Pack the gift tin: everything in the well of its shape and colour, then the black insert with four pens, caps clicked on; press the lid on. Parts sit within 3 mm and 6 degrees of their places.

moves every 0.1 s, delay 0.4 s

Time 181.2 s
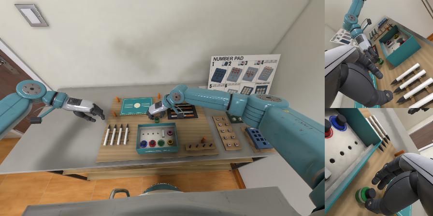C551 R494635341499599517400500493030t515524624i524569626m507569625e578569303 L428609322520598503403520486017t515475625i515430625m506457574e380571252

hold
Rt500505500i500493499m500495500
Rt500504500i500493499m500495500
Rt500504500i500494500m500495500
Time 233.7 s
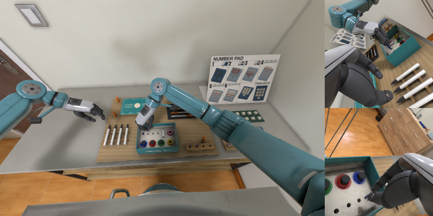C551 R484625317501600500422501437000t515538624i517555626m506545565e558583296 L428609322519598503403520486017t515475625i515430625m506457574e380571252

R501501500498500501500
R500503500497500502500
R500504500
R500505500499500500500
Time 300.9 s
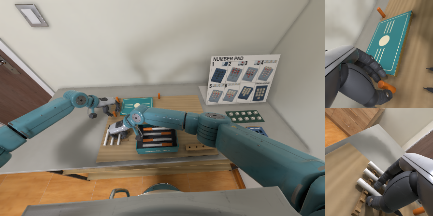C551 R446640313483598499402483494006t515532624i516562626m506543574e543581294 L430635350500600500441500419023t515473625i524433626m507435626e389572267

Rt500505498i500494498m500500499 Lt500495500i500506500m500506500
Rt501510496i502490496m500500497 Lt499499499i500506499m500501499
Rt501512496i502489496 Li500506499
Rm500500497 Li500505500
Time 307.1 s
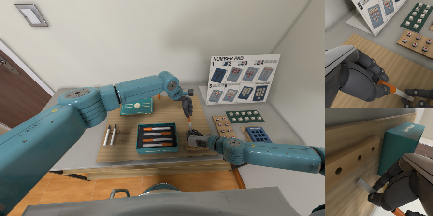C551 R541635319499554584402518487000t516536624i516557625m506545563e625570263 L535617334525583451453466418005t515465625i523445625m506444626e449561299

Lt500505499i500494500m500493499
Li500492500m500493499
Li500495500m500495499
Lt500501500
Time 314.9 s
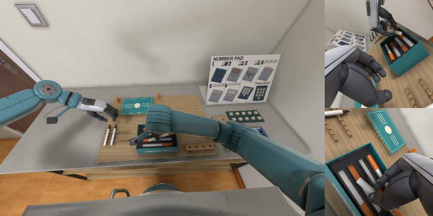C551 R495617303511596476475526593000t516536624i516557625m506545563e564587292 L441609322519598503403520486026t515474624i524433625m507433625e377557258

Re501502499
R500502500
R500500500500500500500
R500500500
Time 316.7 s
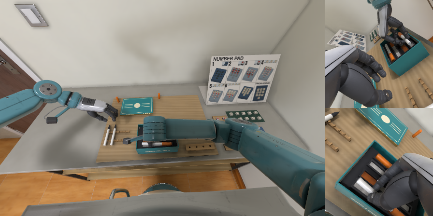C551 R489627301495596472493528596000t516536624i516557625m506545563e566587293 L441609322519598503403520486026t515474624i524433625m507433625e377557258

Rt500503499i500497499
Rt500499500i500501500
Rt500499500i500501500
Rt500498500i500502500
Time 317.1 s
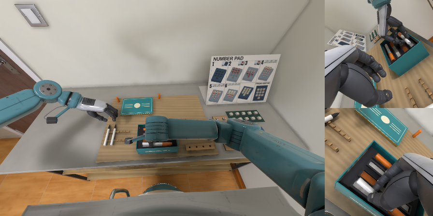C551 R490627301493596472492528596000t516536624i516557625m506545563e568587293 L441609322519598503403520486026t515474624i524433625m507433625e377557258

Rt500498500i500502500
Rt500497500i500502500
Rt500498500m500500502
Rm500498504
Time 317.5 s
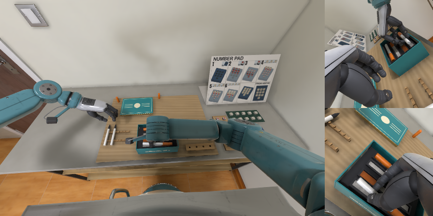C551 R490626301493596472492528596003t516534624i516559626m507545563e568587293 L441609322519598503403520486026t515474624i524433625m507433625e377557258

Ri500501500m500499507
Ri499501500m500500505
Rm500500503
Rt499500500m500500502
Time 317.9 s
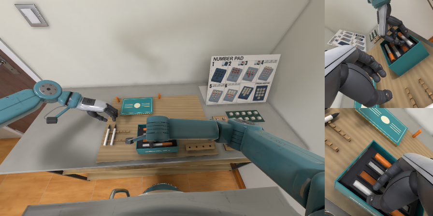C551 R490626301493596472492528596006t516532624i516561626m507544565e568587293 L441609322519598503403520486026t515474624i524433625m507433625e377557258

R500499500m500500502 L500500501
R500494500m500500502 L499500507500496501500
R500488500m500500502 L497500513499492501500
R500486500m500500502e499492506 L496500520499488501500
R499487500500499500500t500498500i500502500m500500502e499490508 L494501526499484502500
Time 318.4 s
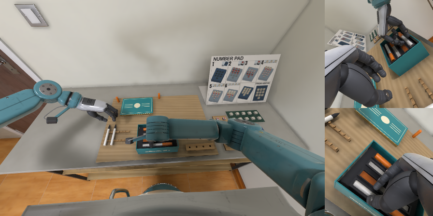C551 R490626301493596472492528596006t515532624i515562626m507543570e568587293 L441609322519598503403520486026t515474624i524433625m507433625e377557258

R495492501501496500500e497491507 L493500529499482503500
R490497502502492500500 L493500530500482503500
R484499504504488500500 L494500530500482503500
R480500504505485501500 L493500530499482503500
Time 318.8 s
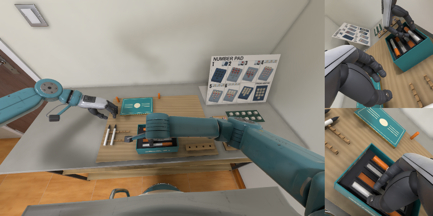C551 R490622301493596472492527596006t515532624i515562626m507543573e567584295 L440609329517598504405518473026t515474624i524433625m507433625e378557260

R478500504505483501500 L494500530499481502500e507495514
R478500504505482501500 L494499530499481502500
R478500504505482501500 L493499530499482502500
R478500504505482501500 L493500530498482502500
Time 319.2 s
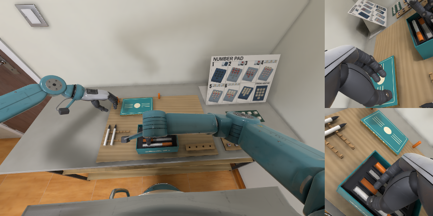C551 R485620302496597475479523595009t515530624i515564626m507544574e564581297 L436610342512599507415513449026t515474624i524433625m507433625e380556265

R478499505505483502500 L493500531498482502500
R477499505505483503500 L493500531498482503500
R478500504505482503500 L494504528498481503500
R478500504505482503500 L494509527499481502500
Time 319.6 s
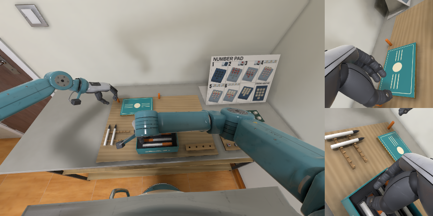C551 R476621304501598482454516587009t515530624i515564626m507544574e559578299 L433610354507600506432510427026t515474624i524433625m507433625e384555272

R478500505505482503500e492491505 L494515525498482501500
R478500505504482503500 L495520523498482501500
R479500505504482504500 L495521521498482502500
R479499504503483505500 L496520519498484502500e522504515
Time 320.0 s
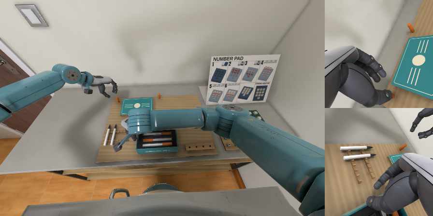C551 R466621306502599490433509573009t515530624i515564626m507544574e555576300 L430611367503600504454505411026t515474624i524433625m507433625e391555279

R479500504503483505500 L497518514498487501500e519503513
R478500504503482504500 L498514510499491500500
R479500505503482504500 L498508505
R479501504503482505500
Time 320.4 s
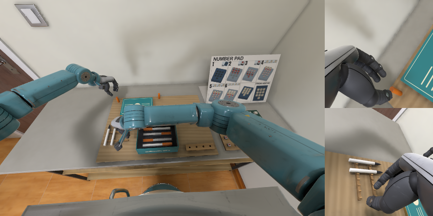C551 R457621308499600496415501553009t515530624i515564626m507544574e551573301 L428618376501600501479501402026t515474624i524433625m507433625e400557286

R481505505503482505500 L500500500
R483509505502482505500
R484512504502483505500
R486514504502484505500
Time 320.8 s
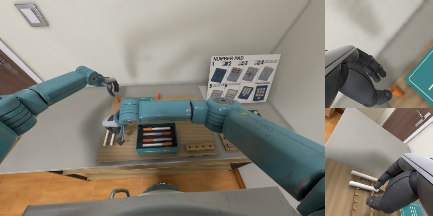C551 R447620310493600499405494529009t515530624i515564626m507544574e545570302 L427623380500600499489499401026t515474624i524433625m507433625e404558289

R490513503501488504500
R493511502501492503500
R497506501501495502500
R499502500
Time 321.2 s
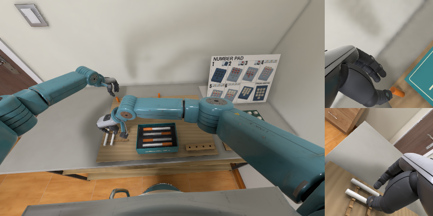C551 R439625312487599499401487504009t515530624i515564626m507544574e539571299 L427623380500600499489499401026t515474624i524433625m507433625e404558289

hold
hold
R501508500 L499509500
R501517499500501500500 L499517500
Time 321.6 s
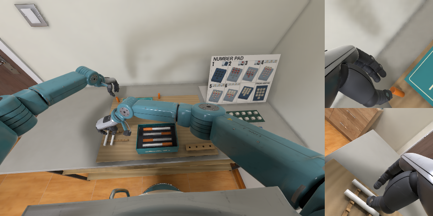C551 R437628313483598499402483493009t515530624i515564626m507544574e536573297 L427623380500600499489499401026t515474624i524433625m507433625e404558289

R500520499 L500520500501499500500
R500519499 L500519501
R500517500 L500517500
R501515500 L500515500
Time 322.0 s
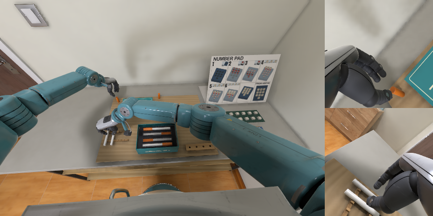C551 R437630313483599499402483493009t515530624i515564626m507544574e535574296 L427625380500600499489499401026t515474624i524433625m507433625e405560289

R500509500 L500509500
hold
hold
Rt500503500i500497500 Lt500497500i500503500m500502500
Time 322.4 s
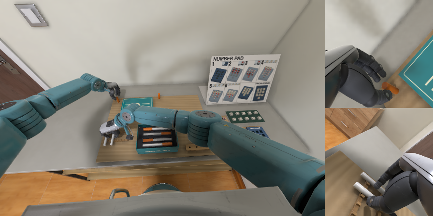C551 R437638313483598499402483494009t515530624i515564626m507544574e533578292 L427633380500600500490500401026t515474624i524433625m507433625e408564289

Rt500505500i500495500 Lt500495500i500505500m500505500
Ri500494500 Lt500495500i500505500
Rt500505500i500494500 Lt500495500i500505500m500505500
Rt500504500i501494500 Lt500495500i500505500m500505500
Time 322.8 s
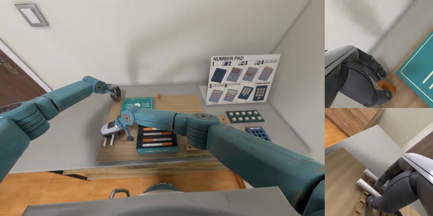C551 R437640312483598499402483494008t515530624i515563626m507544574e533578292 L427635380500600500490500401025t515474624i524433625m507433625e408564289

Rt500501499i500498499 Lt500496500i500505500m500505500
Rt501505498i501494497 Lt500496500i500506500m500505500
Rt501509497i502490496m500500497 Li500506500m500505500
Rt501512496i502489496 Lt500500499i500506500m499500500
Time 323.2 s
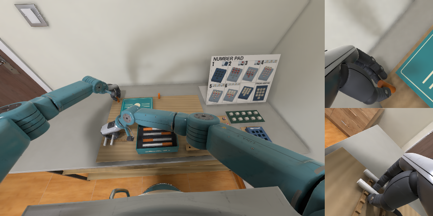C551 R437640312483598499402483494001t515534625i516558626m507544574e533578292 L427635380500600500490500401013t515467624i524439626m507439625e408564289

Rm500500497 Lt500495498i499502499m500501499
Rm500500497 Lt501490497i499502498m500503498
Rm500500497 Lt501489497m500504498
Rm500500497
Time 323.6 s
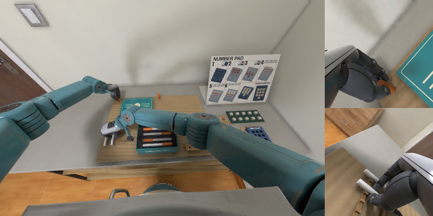C551 R437640312483598499402483494000t515535624i516556625m507544572e533578292 L427635380500600500490500401008t515467625i524445626m507443626e408564289

Lt501492498i499504499
Rt501511497m500500497 Lm499505498
hold
hold
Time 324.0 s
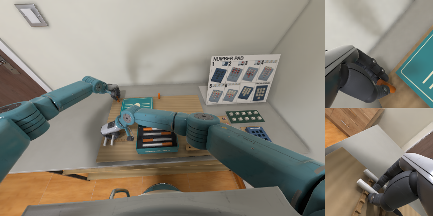C551 R437640312483598499402483494000t515535624i516556625m507544568e533578292 L427635380500600500490500401006t515464624i524444625m507442625e408564289

R500494500m500500497e501494505 Lt501491497i499504498m500505498
R500488500
R500487500
R501489501m500501499
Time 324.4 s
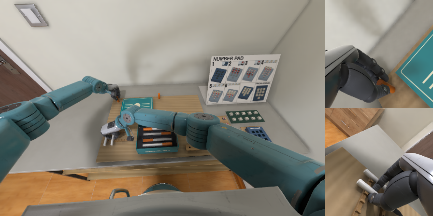C551 R437640312483598499402483494000t515535624i516556625m507544566e533578292 L427635380500600500490500401006t515464624i524444626m506442625e408564289

R505489504503497499500
R510489507506494498500
R517492512510492498500 Lt501490497
R524496517512490498500 L500499500i499505498
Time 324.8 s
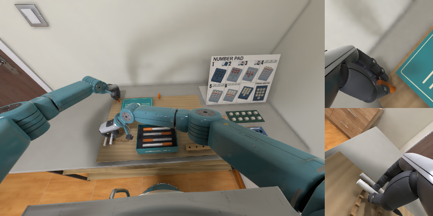C551 R437635313483598499402483494000t515535624i516556625m507544563e535575295 L427635380500600500490500401006t515464624i524444625m506442625e408564289

R527498520514488498500 L500494501m500506497
R528499520514488498500 L500489501
R529500520514488498500 L499487500
R529501521515488499500 L501487499t500489497
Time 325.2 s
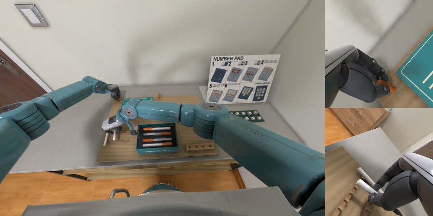C551 R444632318485598511403487481000t515535624i516556625m507545563e541573299 L427635380500600500490500401006t515464624i524444625m506442625e408564289

R529501521515488500500e526496506 L506484498498500498500
R529501521514489501500e527497505 L513480497497499494500
R530501521514489502500e528500502 L520472495495499490500
R530501521514488503500e528502500 L526465493494498488500
